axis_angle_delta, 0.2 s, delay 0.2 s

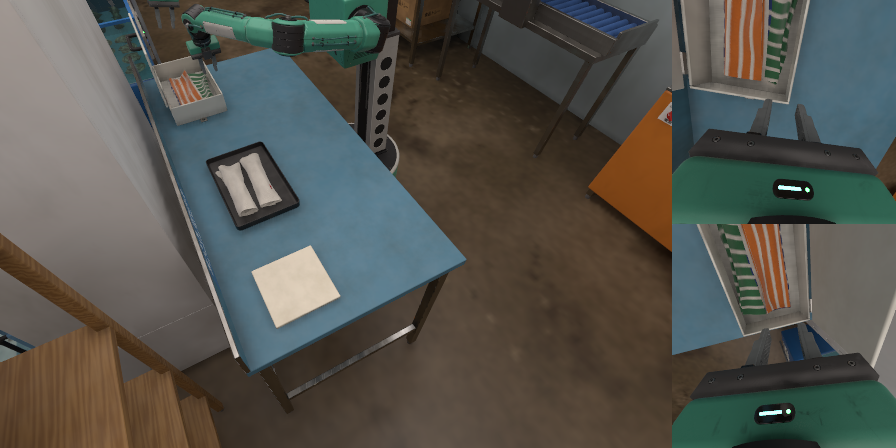R 742 -284 272, 23 -1 -97, 97 1 23, 40. L 664 -15 191, 0 -20 -98, -100 1 0, 35. Base. Camera 865 1416 967, -28 -53 -80, -88 48 -1

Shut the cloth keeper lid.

right position: 3.2 0.0 4.4; rotation: 0.00 -1.00 0.01 9.8; gripper: 4.0
left position: -3.0 3.6 -0.3; rotation: -1.00 0.04 0.00 6.9
base: 0.0 0.0 0.0
